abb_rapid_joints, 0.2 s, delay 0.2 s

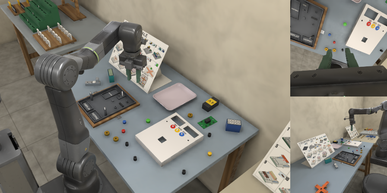R joints -28 10 77 0 93 0, 433 122 300, 0 -1 -100, 47 -88 1, 34. Torso joints 382. Base. Camera -113 -708 1050, 45 61 -65, 80 -60 -1
MoveAbsJ [-27.8,9.9,77.2,-0.4,93.0,0.0], vmax, fine, tool0;
g_MoveTo 33.7;
Set_torso [382.4];
Set_base [0.0,0.0,0.0];

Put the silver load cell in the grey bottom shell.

MoveAbsJ [-41.2,17.3,68.7,0.1,94.1,7.3], vmax, fine, tool0;
Set_base [-0.1,0.2,0.0];
